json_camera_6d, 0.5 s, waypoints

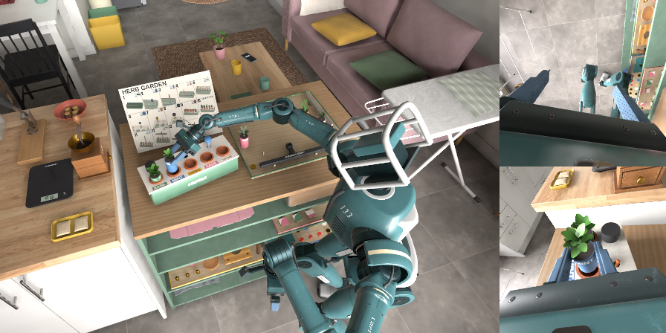R -315 -30 1381, -71 71 7, -55 -61 57, 39. L 72 354 1018, 2 67 75, 3 -75 66, 110. Base. Camera 1174, -2 -67 -75
{"right": {"position": [-0.315, -0.030, 1.381], "rotation": [-0.441, -0.363, -0.821, -0.554, -0.609, 0.567], "gripper": 0.039}, "left": {"position": [0.072, 0.354, 1.018], "rotation": [-0.999, -0.011, 0.031, 0.029, -0.746, 0.665], "gripper": 0.110}, "base": [0.000, 0.000, 0.000]}

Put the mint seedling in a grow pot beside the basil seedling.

{"right": {"position": [-0.312, -0.008, 1.407], "rotation": [-0.441, -0.352, -0.825, -0.554, -0.616, 0.559], "gripper": 0.036}, "left": {"position": [0.072, 0.354, 1.018], "rotation": [-0.999, -0.011, 0.031, 0.029, -0.746, 0.665], "gripper": 0.110}, "base": [0.000, 0.000, 0.000]}
